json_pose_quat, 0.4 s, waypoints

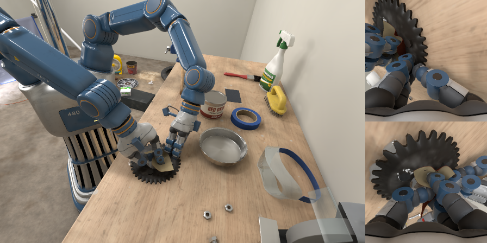R 646 128 25, 37 41 -84, 1 90 44, 0, tips 0 2 104, 19 10 120, -18 10 120. L 636 216 14, 25 -45 -85, -40 76 -52, 0, tips 0 -11 106, 13 -30 125, -15 -30 125. Camera 951 -3 447, -62 45 -65, 54 84 7
{"right": {"position": [0.646, 0.128, 0.025], "rotation": [0.181, 0.046, 0.957, 0.223], "gripper": 0.000, "thumb": [0.000, 0.002, 0.104], "index": [0.019, 0.010, 0.120], "middle": [-0.018, 0.010, 0.120]}, "left": {"position": [0.636, 0.216, 0.014], "rotation": [0.069, -0.231, 0.935, -0.260], "gripper": 0.000, "thumb": [0.000, -0.011, 0.106], "index": [0.013, -0.030, 0.125], "middle": [-0.015, -0.030, 0.125]}}

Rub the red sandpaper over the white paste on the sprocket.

{"right": {"position": [0.646, 0.119, 0.018], "thumb": [0.000, 0.005, 0.101], "index": [0.018, 0.005, 0.118], "middle": [-0.013, 0.002, 0.116]}, "left": {"position": [0.635, 0.216, 0.003], "rotation": [0.063, -0.232, 0.938, -0.250], "index": [0.011, -0.017, 0.122], "middle": [-0.017, -0.020, 0.123]}}
